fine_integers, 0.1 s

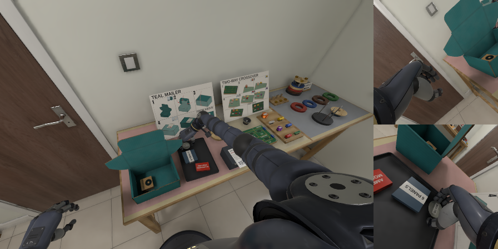R 581 -230 19, 0 0 -100, 3 100 0, 53, tips 15 13 124, 21 80 125, 4 81 125, -12 82 121, -27 84 111. L 371 287 176, 41 -11 -91, -87 24 -42, 24, tips 15 -27 124, 21 -66 126, 4 -66 125, -12 -67 122, -28 -69 109. Base. Camera 124 -32 736, 63 -27 -72, -40 -92 0
58058,-23012,1894,-459,-31381,48,5309,1526,1259,12439,2057,8032,12524,447,8104,12543,-1200,8209,12144,-2700,8441,11058,37139,28708,17647,-17220,22473,-4978,2394,1520,-2727,12444,2092,-6602,12566,413,-6640,12539,-1241,-6705,12166,-2765,-6872,10921,0,0,0

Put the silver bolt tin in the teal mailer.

58071,-23048,1892,-460,-31377,62,4572,1525,1659,12439,2057,7532,12524,447,7604,12543,-1300,7710,12144,-2772,8545,10872,37132,28691,17657,-17219,22473,-4978,2385,1521,-2729,12447,2091,-6600,12567,410,-6681,12544,-1243,-6703,12169,-2760,-6861,10919,8,-2,-1
